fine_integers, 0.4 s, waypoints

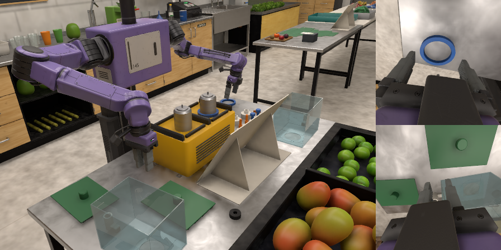R 466 -354 166, 0 1 -100, 100 9 0, 30. L 209 572 61, -21 -2 -98, 10 -100 0, 94. Base. Camera 1118 -884 718, -58 68 -45, 77 64 -4
46555,-35435,16625,-21101,-23201,-83,2995,20940,57164,6099,31077,1486,-3252,9400,0,0,0

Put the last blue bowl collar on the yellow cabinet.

46560,-35445,16614,-21099,-23201,-80,2995,21937,57431,4084,31147,1641,-3234,9400,6,0,-3
